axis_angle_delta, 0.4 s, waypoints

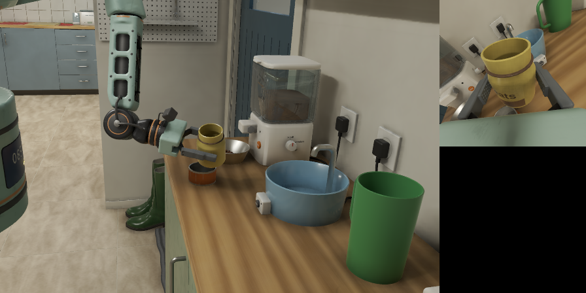R 606 -14 123, 93 -32 -18, -36 -88 -31, 67. Camera 401 -932 472, 21 91 -35, 98 -21 4

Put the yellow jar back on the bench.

position: -4.3 -17.0 -1.4; rotation: -0.94 0.31 0.16 17.7; gripper: 6.1
